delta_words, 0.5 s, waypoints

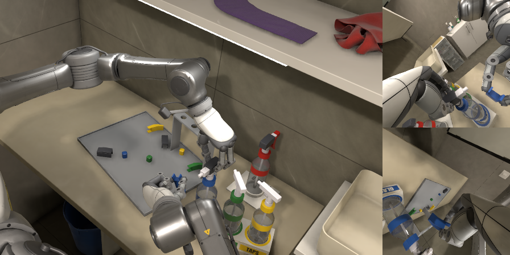R 39 741 698, 47 15 87, -83 40 38, 7, tips 16 34 133, 17 66 135, 7 48 68, -11 47 60. L 134 716 747, 11 99 6, -77 4 64, 17, tips 15 -31 134, 26 -64 135, 7 -64 135, -11 -47 60. Base. Camera 976, 6 63 78, 99 -10 0

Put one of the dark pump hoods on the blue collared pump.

R right 46 up 5 near 7 tipaway 6 cw 16 tipleft 24 close 7t502529488i505471487m500500500r500500500 L right 0 close 14t508468488i497514494m499515493r500500500 B500500500
